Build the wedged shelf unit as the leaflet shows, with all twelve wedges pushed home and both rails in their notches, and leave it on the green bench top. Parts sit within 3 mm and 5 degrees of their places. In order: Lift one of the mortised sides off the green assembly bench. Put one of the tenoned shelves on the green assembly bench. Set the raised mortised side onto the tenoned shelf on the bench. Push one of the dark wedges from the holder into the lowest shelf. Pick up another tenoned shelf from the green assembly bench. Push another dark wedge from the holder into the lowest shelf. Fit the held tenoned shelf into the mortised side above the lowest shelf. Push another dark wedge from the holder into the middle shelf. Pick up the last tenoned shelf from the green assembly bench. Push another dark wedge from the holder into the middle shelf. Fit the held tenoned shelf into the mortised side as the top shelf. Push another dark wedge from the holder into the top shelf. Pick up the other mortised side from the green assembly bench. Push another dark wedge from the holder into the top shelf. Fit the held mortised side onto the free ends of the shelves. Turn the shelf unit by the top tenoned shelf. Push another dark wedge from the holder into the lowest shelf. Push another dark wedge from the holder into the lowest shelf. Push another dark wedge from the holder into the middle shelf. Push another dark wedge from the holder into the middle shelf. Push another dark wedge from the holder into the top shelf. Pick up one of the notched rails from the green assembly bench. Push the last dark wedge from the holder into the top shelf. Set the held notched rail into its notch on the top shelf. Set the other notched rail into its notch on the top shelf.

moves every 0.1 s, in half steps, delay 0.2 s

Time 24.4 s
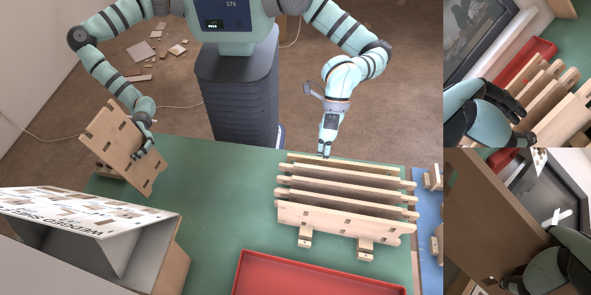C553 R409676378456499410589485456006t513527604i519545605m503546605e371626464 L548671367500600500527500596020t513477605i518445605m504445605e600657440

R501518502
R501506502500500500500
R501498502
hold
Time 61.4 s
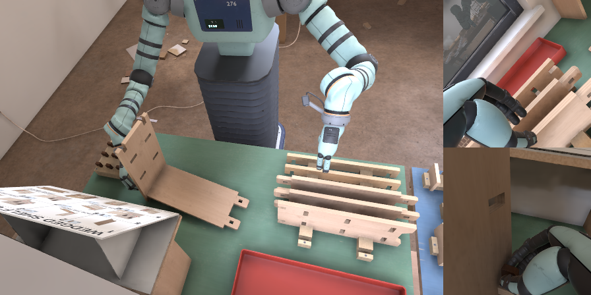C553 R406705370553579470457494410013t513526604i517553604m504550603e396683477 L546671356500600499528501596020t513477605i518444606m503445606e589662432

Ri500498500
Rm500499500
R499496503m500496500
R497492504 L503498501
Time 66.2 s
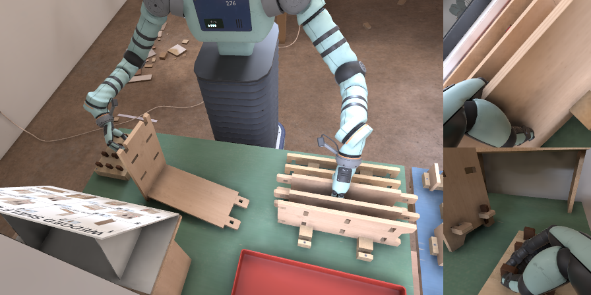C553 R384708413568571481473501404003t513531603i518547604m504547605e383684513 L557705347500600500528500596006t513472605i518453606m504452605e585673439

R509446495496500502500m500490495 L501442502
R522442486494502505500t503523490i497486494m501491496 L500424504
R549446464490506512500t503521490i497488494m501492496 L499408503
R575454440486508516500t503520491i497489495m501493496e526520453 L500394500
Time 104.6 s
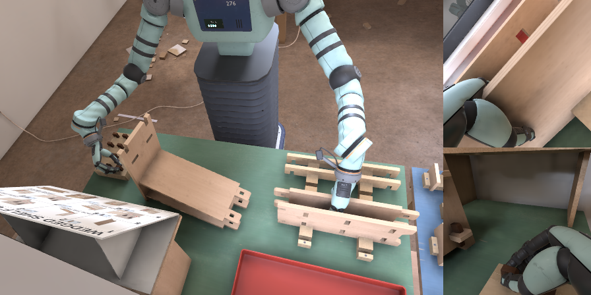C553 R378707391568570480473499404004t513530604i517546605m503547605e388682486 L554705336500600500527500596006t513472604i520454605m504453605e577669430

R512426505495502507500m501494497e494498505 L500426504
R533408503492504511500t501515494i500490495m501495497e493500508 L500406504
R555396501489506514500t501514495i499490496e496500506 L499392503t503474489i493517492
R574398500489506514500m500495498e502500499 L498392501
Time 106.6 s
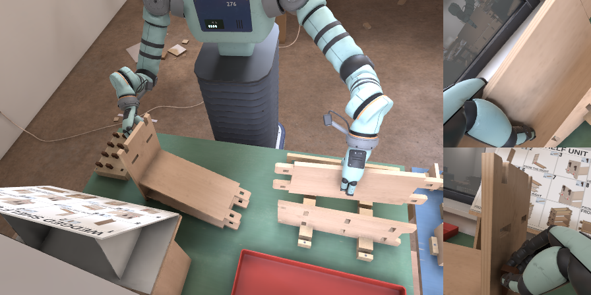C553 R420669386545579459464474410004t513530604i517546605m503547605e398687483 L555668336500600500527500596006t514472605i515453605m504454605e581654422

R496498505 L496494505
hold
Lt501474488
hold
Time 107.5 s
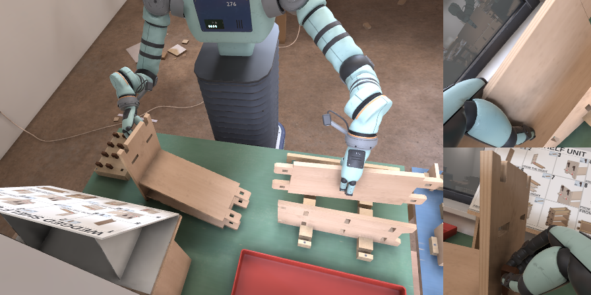C553 R420670387543579456463471412004t513530604i517546605m503547605e400689485 L554668337500600500527500596006t514472605i515453605m504454605e581654422

R500500504509502495500
R497498504520504490500
R498496501525506487500
R497496499528506488500 L499496503
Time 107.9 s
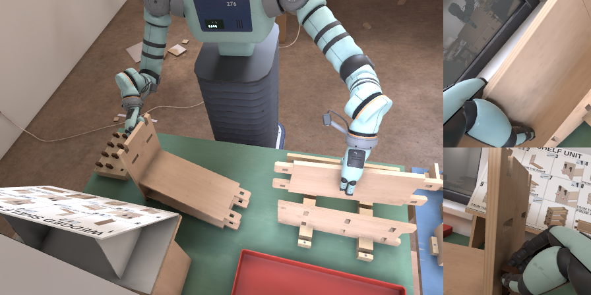C553 R420671387543580457460474412004t512530604i517546605m503547605e400688483 L554667337500600500527500596006t513472605i515453605m504454605e581654422

R496498500522504491500t502514494i500491496m501494497 Lt499475489
R495500498514502493500
R495502496
R495502494502500499500t503518493i499491496
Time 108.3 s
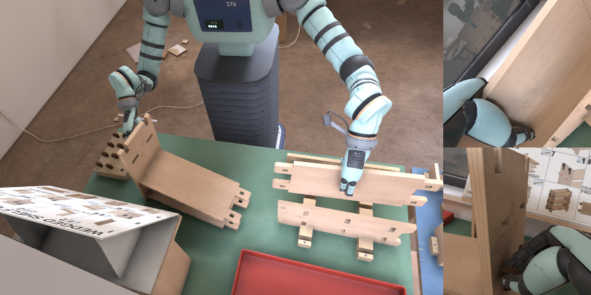C553 R420672386548582470455493411004t512530604i518545604m504548605e400685477 L554668336500600500527500596006t513472605i515453605m504453605e581654422

Rt504521491i499489495m500492496
Rt504522491i499488495
Ri499487495m500491496
hold
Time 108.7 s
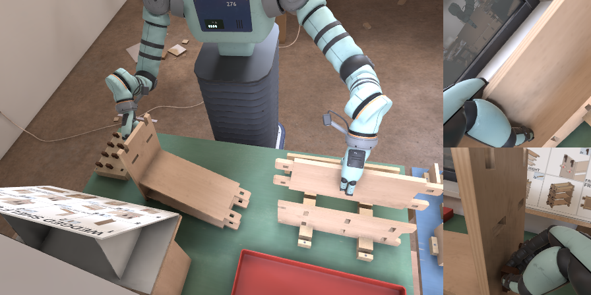C553 R419672385549583471455495411004t512530603i518545604m504547605e400684476 L554668337500600500527500596006t512472605i515453605m504453605e581654422

R499498503t503520492i498488495m500492497
R496508502t503518493i498490495m500493497
R495520503t503516494i498491496
R495524503t502514495i499492497m500494497
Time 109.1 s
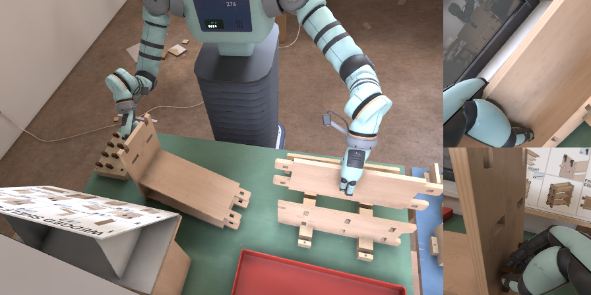C553 R419673385549583471455495411004t513530604i518545605m504547605e400685477 L554668337500600500527500596006t512472605i515453605m504453605e581654422

R495524503t502513495i499492497m500495497
R494522505t502513496
R496522505t501509497i500494497m500497498
Rt499503499i500498499m500499500
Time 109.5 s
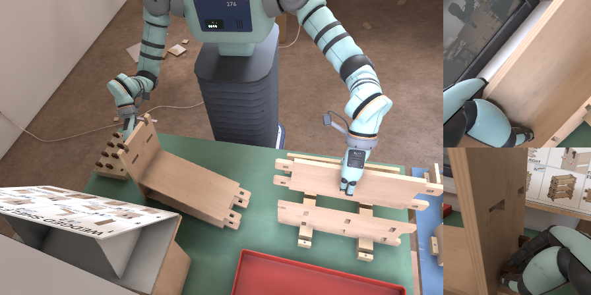C553 R418678385549582471455495411004t514530604i517546605m504547605e400686480 L554668337500600500527500596006t512472605i515453605m504453605e581654423

Rt499500500i500501500m500500501
R496510502t499499500m500501502
R496506502t499499500i500502501m499503502
R498504501t500498499i500503500
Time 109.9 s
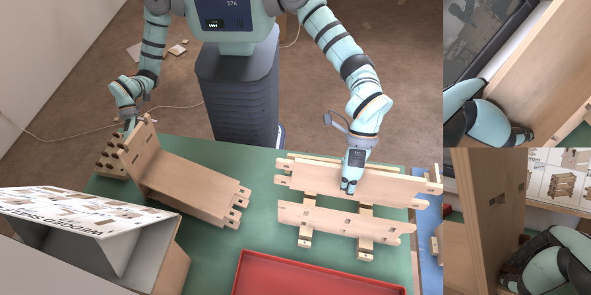C553 R418679385549582470455494411006t514528604i517547605m505547604e400687480 L555668337500600500527500596006t512472605i515453605m504453605e581654422

R499500503t500495500i500508500m499510502
R497498504t499494500i500510500m499512502
R495496503t499497500i501510500m499513502
R495494503i500504500m499511502
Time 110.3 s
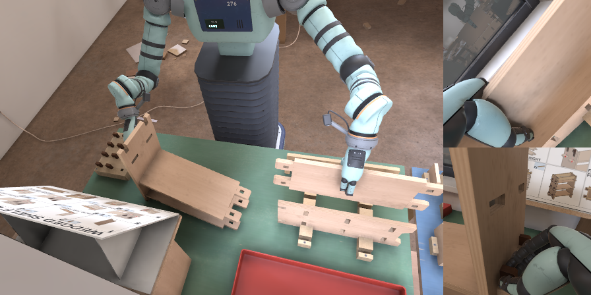C553 R418678385549582471455495411013t513524604i517551605m504549603e400686480 L554668337500600500527500596006t512472605i515453605m504453605e581654422

Rt500501500i500499500m499508502
Rm500500501 Lt499475489i501515494
Rm500496500
Rm500495499
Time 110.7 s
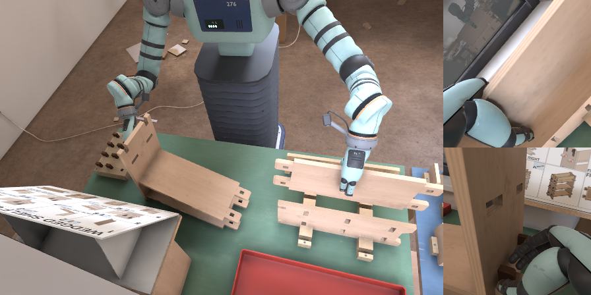C553 R418678385549583471455495411024t513522604i517557605m503561606e400686479 L554668336500600500527500596006t512472605i515453605m504453605e581654422

hold
R494488505 L492490506497506495500
R486470512 L478484514492514484500
R482448522 L467476519487522475500
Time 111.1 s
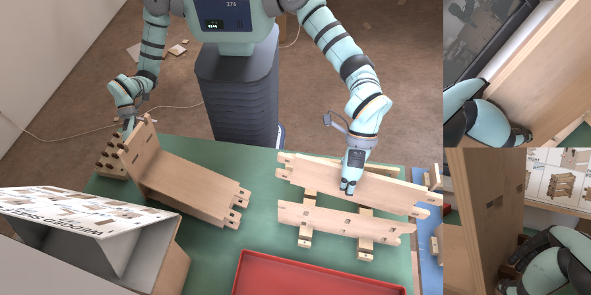C553 R418678385549583471455495411020t513523604i517555605m503556605e399686479 L554668337500600500528500596006t509472604i516454605m504452605e581654422

R489430535503496501500e478478484 L460470523484526472500
R504418547503494501500 L453466522484528472500t503475489i501514494m500509496
R525410557503494501500 L448466522484530472500
R542412552504496498500 L445466519485532474500
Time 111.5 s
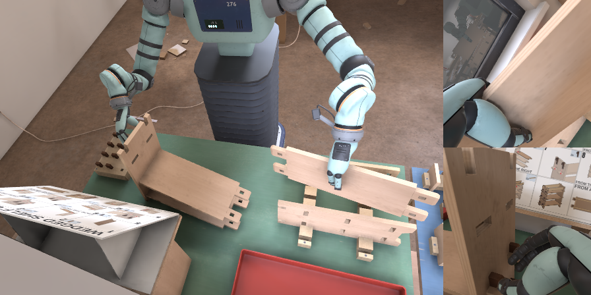C553 R415666391549583473457496410020t513523604i517555605m503556605e394681477 L547663340518598488544503590006t510472604i516454605m504452605e581654422

R559422533504498495500 L442464518485532474500i498512495
R559440515504498495500 L438462516483532475500
R544460502503498496500 L434460516484532477500
R527476500 L431458515484534477500
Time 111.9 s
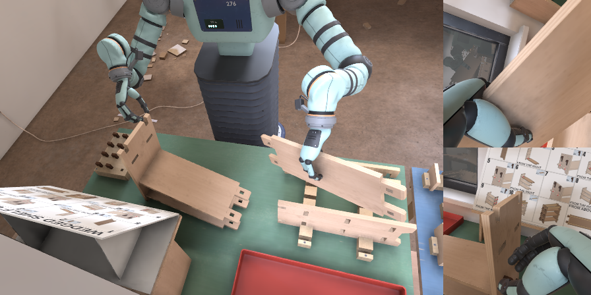C553 R425649399550583475458498409020t513523604i517555605m503556605e389671469 L535656343533590470565502576006t510472604i519454605m503452605e578652420

R512486501501500497500e508494485 L429460516482534478500
R505492502 L427462515483534480500t504474489i499513494
L428464512483534480500
L428466512481536480500e461494486
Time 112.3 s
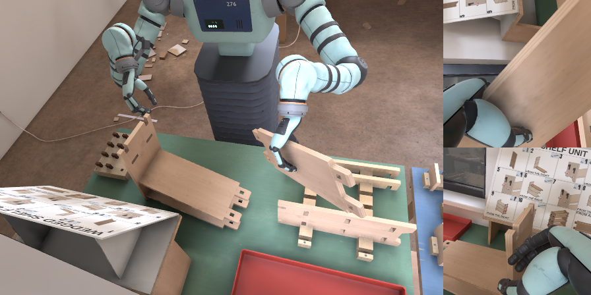C553 R431645399552582476458500409020t513523604i517555605m503556605e389668465 L520648344537578450582498558006t510472604i518454605m503452605e571649415

L429472509480536483500
L430478509480536483500
L437482508478536484500
L441490508478536487500
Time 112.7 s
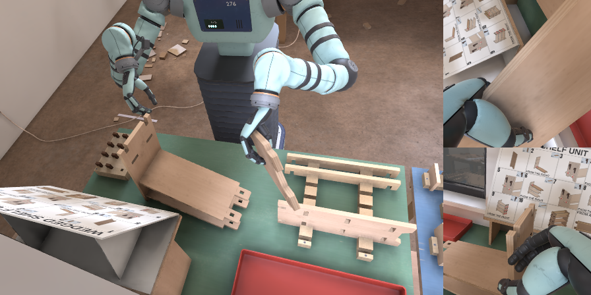C553 R431645399552582476458500409020t513523604i517555605m503556605e389668465 L504641345532564431593491535006t510472604i519454605m503452605e564648413

L447496507478536487500t505474488
L454502506478536487500
L458506506477536489500
L462512506477536489500
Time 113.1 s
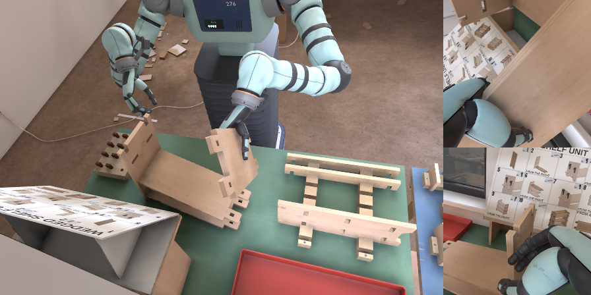C553 R431645399552582476459500409020t513523604i517555605m503556605e389668465 L491640345518548414598483510006t511472604i519454605m503452605e561649412

L469520505478534484500
L473526505481530476500
L476528506485524470500
L478530505485520465500
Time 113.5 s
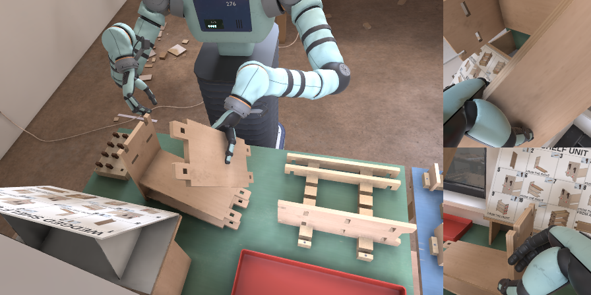C553 R431645399552582476458500409020t513523604i517555605m503556605e389668465 L482643345499532405595471489006t511472604i519454605m503452605e562650413

L480532506485520465500
L486532507485522465500
L490532507485522465500
R502496504 L492532506483522466500
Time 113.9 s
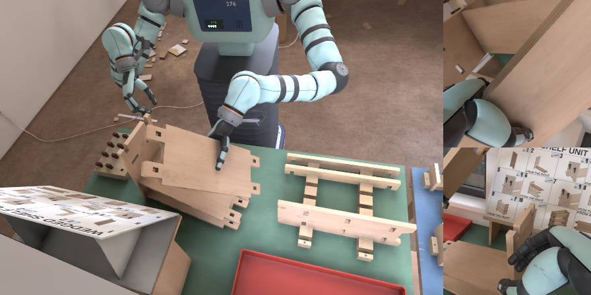C553 R431645399552582476458500409020t513523604i517555605m503556605e389668465 L476651346490522403581446479006t511472604i519454605m503452605e560649412

L494532505481522467500
L495530507479522468500
L495528507479522468500t505474489i498514494m501510495
L495524507477522469500
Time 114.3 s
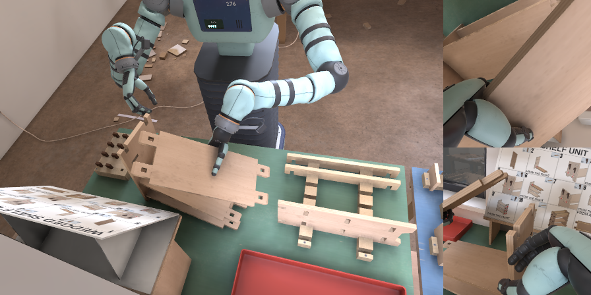C553 R431645399552582476459500409020t513523604i517555605m503556605e389668465 L474659346478513403560423476006t511472604i519454605m503452605e561648412

L496520506478520471500e498506501
L496516509477520472500
L493514508475522472500
L488510508480516479500
